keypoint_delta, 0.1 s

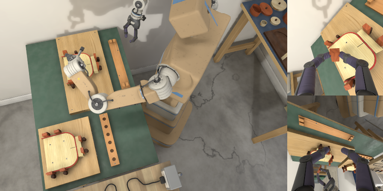R -24 1085 824, -25 93 -28, 61 -7 -79, 31, tips 0 -24 146, 0 24 146. L -347 1138 706, -31 73 61, 84 51 -19, 19, tips 0 18 145, 0 -18 146. Base. Camera 1327, 6 92 38, 100 -6 0

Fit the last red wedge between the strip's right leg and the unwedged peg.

R500500500t500500500i500500500 L485514541496473529516495512t500477488i500534481 B500500500
